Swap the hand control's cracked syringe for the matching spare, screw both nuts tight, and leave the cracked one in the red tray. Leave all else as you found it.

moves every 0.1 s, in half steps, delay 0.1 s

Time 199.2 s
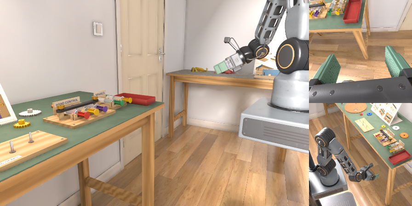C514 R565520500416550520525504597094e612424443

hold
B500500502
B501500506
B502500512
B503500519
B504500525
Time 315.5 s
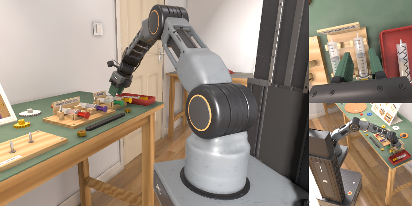C514 R447550499456587523546500589034e504478416

R500522500
R500512500
hold
R500500500
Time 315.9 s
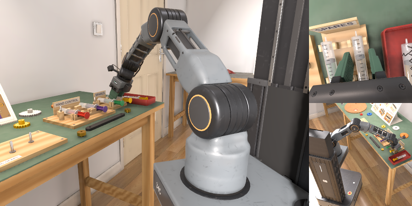C514 R447555499456587523546500589034e504480417

R500500500500500500482
hold
hold
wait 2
R500500500
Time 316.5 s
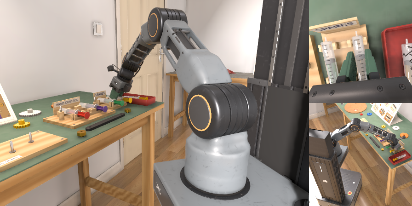C514 R447555499456587523546500589020e503480417

hold
R500500500500500500494
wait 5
R500488500
R500472500
R500458500
R499450498
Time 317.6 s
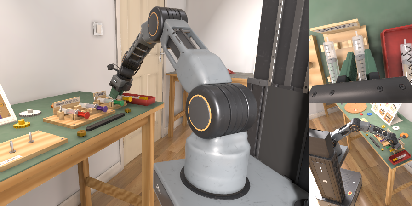C514 R447553499456587523546500589020e504479416

R493442486
R485440471
R470460441
R454484416
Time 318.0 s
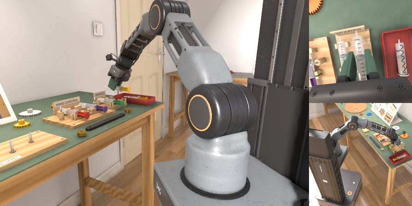C514 R445540495456587523546500589020e505472409

R447496402
R447500400
R446500397
R446502397
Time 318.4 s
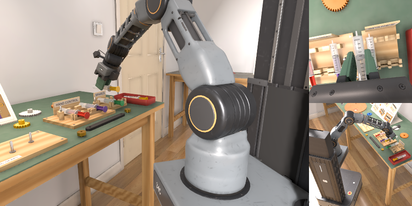C514 R435539477456587523546500589020e503466400

R448506404
R453514411
R464534433
R478550459
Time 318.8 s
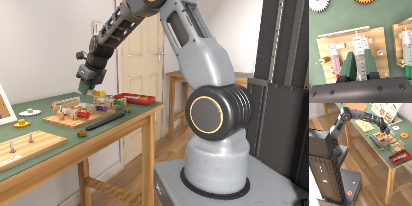C514 R424540456457587523546500589020e501461390

R490552481
R498540493
R500522500
hold
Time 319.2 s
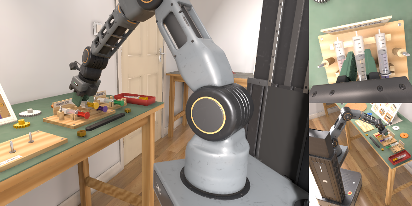C514 R421551450457587523546500589020e498463391

hold
hold
R500502500
R501508498
R501512498
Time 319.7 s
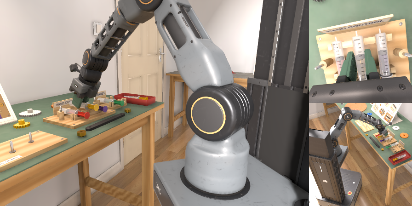C514 R421551451457587523546500589020e498463391

R500512500
R500510500
R500512500
R500512500
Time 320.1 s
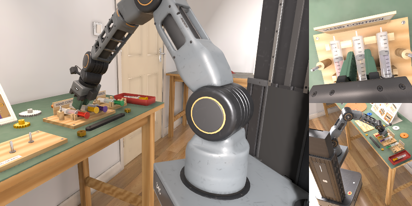C514 R422553450457587523546500589020e497464391

R500508500
hold
hold
R500502500500500500514
hold
